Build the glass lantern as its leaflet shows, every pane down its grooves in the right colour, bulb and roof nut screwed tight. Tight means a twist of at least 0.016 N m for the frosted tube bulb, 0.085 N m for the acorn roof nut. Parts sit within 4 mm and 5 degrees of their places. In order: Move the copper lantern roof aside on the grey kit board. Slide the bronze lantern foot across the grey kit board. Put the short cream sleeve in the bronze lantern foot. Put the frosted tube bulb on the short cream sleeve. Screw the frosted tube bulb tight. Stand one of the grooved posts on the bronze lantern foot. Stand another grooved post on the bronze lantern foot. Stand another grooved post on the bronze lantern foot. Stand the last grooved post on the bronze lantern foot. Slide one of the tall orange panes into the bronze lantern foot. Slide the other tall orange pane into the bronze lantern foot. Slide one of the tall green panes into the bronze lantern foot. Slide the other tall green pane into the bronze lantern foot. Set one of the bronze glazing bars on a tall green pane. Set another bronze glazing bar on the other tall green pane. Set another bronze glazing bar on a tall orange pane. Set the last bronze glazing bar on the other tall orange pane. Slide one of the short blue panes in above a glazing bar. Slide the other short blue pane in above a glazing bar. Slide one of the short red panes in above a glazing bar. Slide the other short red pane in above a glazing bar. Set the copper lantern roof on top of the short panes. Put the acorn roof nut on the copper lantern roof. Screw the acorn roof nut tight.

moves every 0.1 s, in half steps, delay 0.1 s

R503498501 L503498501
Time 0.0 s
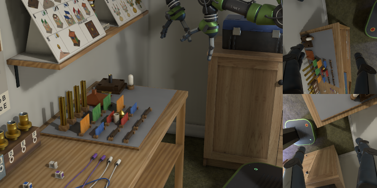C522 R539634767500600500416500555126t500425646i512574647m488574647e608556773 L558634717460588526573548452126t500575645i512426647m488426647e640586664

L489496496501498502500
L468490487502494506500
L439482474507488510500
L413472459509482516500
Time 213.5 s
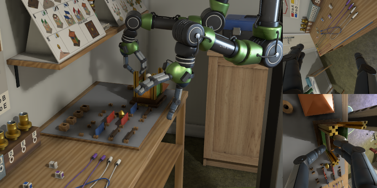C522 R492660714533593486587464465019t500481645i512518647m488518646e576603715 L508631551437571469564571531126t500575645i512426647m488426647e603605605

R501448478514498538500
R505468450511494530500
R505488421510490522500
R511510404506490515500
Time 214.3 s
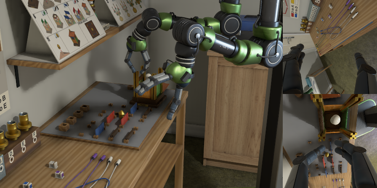C522 R493655695505600499595495469023t500479645i512519647m488520647e590605713 L508631551437571469564571531126t500575645i512426647m488426647e603605605

R540602411
R538602421
R533598431
R527582451496500500500
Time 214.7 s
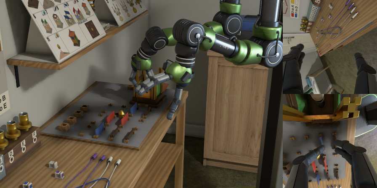C522 R499671680505600501595495469023t500479645i512519647m488520647e590605711 L508631551437571469564571531126t500575645i512426647m488426647e603605605

R520566470
R512542486
R507522495496500502500
hold
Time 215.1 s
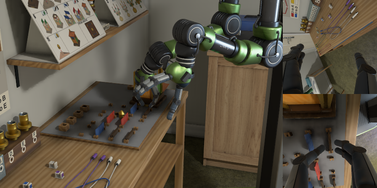C522 R502684673506600499595494469023t500479645i512519647m488520647e588605709 L508631551437571469564571531126t500575645i512426647m488426647e603605605

hold
hold
R501514502
R501530502t500504500i500495500m500496500
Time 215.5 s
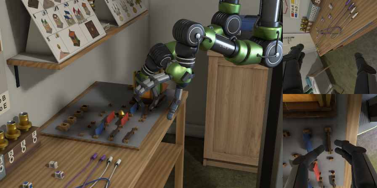C522 R502685672505600498595495470023t500479645i512519647m488520647e589605710 L508631551437571469564571531126t500575645i512426647m488426647e603605605

R501540502t500505500m500495500
R501538502i500494500
R501526502t500505500i500494500m500495500
Rt500505500i500494500m500495500
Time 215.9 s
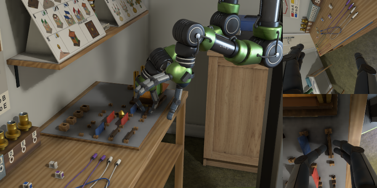C522 R502690673505600498595494470015t500483645i512515647m488516647e587605709 L508631551437571469564571531126t500575645i512426647m488426647e603605605

Ri500494500m500495500
Rt500505500i500499499m500495500
Rt500505500m500500499
Rt500501500i500497499m500499500
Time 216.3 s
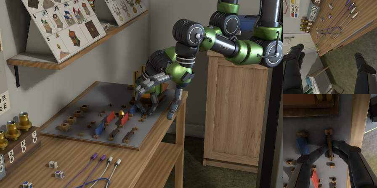C522 R502692673505600498595495470007t500488646i512512648m488512647e587605708 L508631551437571469564571531126t500575645i512426647m488426647e603605605

Rt500503498i500494498m500496498
Rt500505497i500491498m500492498
Rt500508497i500490497m500491497
Rt500507497
Rm500493497
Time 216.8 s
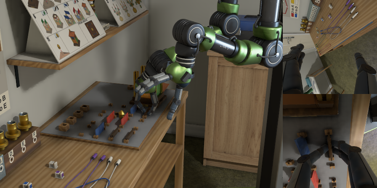C522 R502692673505600498595495470005t500489645i512511647m488511647e587605708 L508631551437571469564571531126t500575645i512426647m488426647e603605605

hold
R501490502
R501472502
R501450502502500499500
R501430502504500498500
